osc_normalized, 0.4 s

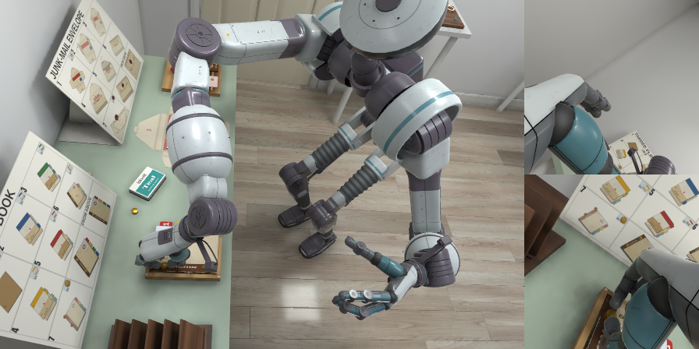R 835 144 833, 0 -1 -100, 89 -46 0, 6, tips 24 38 134, 27 73 136, 9 55 93. L 515 418 1033, 65 -76 8, -75 -65 -13, 119, tips 21 13 152, 30 -130 154, 6 -130 154. Base. Camera 928 509 1773, -41 -42 -81, -84 52 15

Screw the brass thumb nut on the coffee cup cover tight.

[0.000, 0.000, 0.000, 0.000, 0.000, 0.000, 0.97, 0.006, 0.032, -0.012, 0.010, -0.024, -0.009, 0.000, 0.000, -0.007, 0.000, 0.000, 0.000, 0.000, 0.000, 0.000, -1.00, 0.000, 0.000, 0.000, 0.000, 0.000, 0.000, 0.000, 0.000, 0.000, 0.000, 0.000, 0.000]
